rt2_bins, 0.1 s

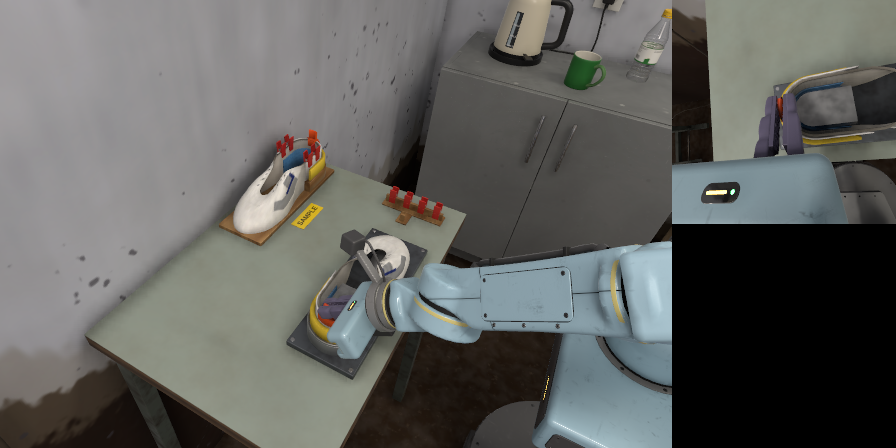R 509 260 104, 81 0 -59, 0 -100 0, 5. Camera 325 630 638, 33 -66 -67, -87 -49 5

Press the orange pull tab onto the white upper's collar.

0 128 128 127 128 128 128 255
